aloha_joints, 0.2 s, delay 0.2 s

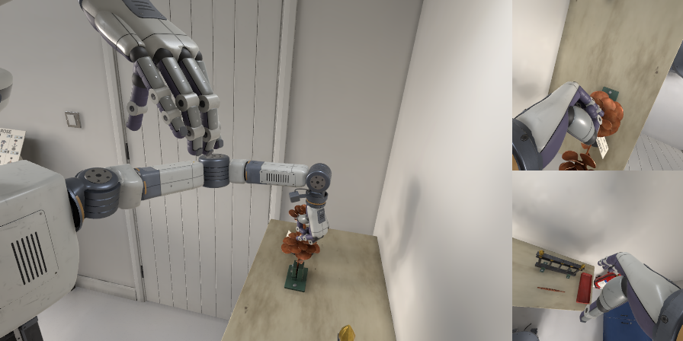R joints 149 -5 -97 48 -67 98 -127, 483 76 1526, 0 0 -100, 100 0 0, 96, tips 15 -12 123, 21 106 124, 4 106 125, -13 107 122, -28 104 102. L joints 72 75 -65 62 83 -94 -33, 437 646 1042, -58 19 -79, -75 25 61, 0, tips 21 -44 80, 17 -48 125, 6 -44 74, -10 -40 66, -22 -39 60. Torso joints 766. Base. Camera 736 -167 1620, -46 80 -38, 86 51 4
[1.250, 1.314, -1.140, 1.078, 1.440, -1.644, -0.573, 0.00, 0.021, -0.044, 0.080, 0.017, -0.048, 0.125, 0.006, -0.044, 0.074, -0.010, -0.040, 0.066, -0.022, -0.039, 0.060, 2.603, -0.079, -1.701, 0.837, -1.177, 1.712, -2.224, 1.00, 0.015, -0.012, 0.123, 0.021, 0.106, 0.124, 0.004, 0.106, 0.125, -0.013, 0.107, 0.122, -0.028, 0.104, 0.102, 0.766, 0.000, 0.000, 0.000]

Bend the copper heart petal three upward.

[1.258, 1.188, -1.124, 0.886, 1.392, -1.593, -0.358, 0.00, 0.021, -0.044, 0.081, 0.017, -0.047, 0.124, 0.006, -0.043, 0.075, -0.010, -0.040, 0.066, -0.022, -0.039, 0.060, 2.604, -0.081, -1.701, 0.835, -1.177, 1.713, -2.223, 1.00, 0.015, -0.012, 0.123, 0.021, 0.106, 0.124, 0.004, 0.106, 0.125, -0.013, 0.107, 0.122, -0.028, 0.104, 0.102, 0.766, 0.000, 0.000, 0.000]
